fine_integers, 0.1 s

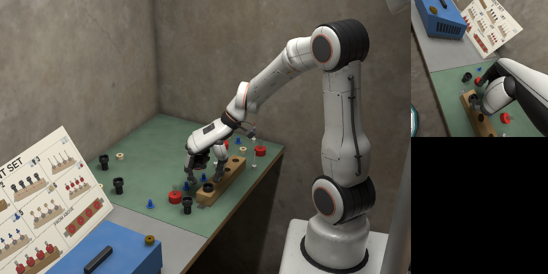R 462 -209 90, 0 0 -100, 93 38 0, 28, tips 21 32 176, 22 101 178, 9 61 104, -14 57 92, -31 56 82. Base. Camera 115 1012 959, 24 -84 -49, -96 -27 -1
46225,-20910,9036,17528,26030,43,2752,2125,3228,17646,2168,10082,17805,903,6137,10449,-1428,5739,9189,-3079,5617,8155,0,0,0

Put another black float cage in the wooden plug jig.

48405,-17035,10253,16789,26528,41,2768,2140,3222,17648,2152,9994,17795,873,6161,10502,-1430,5758,9329,-3057,5614,8425,18,-3,-1
